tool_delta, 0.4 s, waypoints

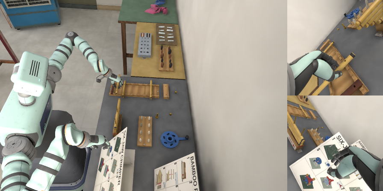R -158 824 354, 0 100 0, 98 0 22, 19, tips 12 24 104, 18 55 105, 3 56 105. L -134 990 854, 2 100 0, -100 2 4, 8, tips 13 -30 104, 18 -50 105, 4 -50 105. Base. Camera 1063, 4 78 62, 100 -5 0

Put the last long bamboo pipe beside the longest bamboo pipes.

R500500500500500500501t500500500i500500500m500500500 L554491428500500500492t501491497i499505498m500504498 B500500500
